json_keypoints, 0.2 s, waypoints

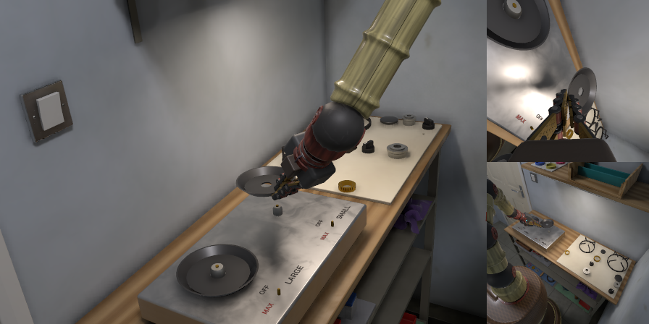R 561 310 174, 60 -34 -72, 63 -35 69, 2. Base. Camera 86 1131 699, 51 -74 -43, -84 -53 -10
{"arm": {"points": [488.4, 351.7, 260.2, 553.8, 314.3, 166.2, 567.4, 306.7, 181.2]}, "base": [0.0, 0.0, 0.000]}

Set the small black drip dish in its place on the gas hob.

{"arm": {"points": [477.8, 329.2, 214.5, 543.9, 291.2, 121.2, 556.5, 284.3, 135.1]}, "base": [0.0, 0.5, 0.000]}
